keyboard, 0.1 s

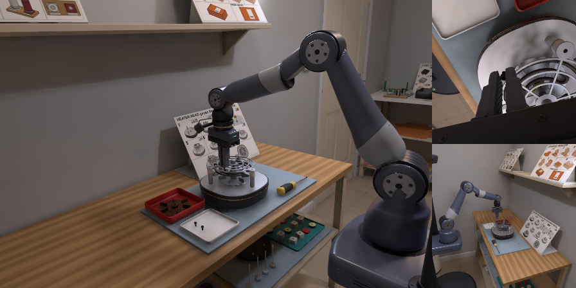R 8 392 981, -1 100 0, -63 -1 77, 8. Base. Camera 571, -2 31 95, 100 5 0

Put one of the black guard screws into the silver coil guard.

> d7 r3 w22 q9 x8
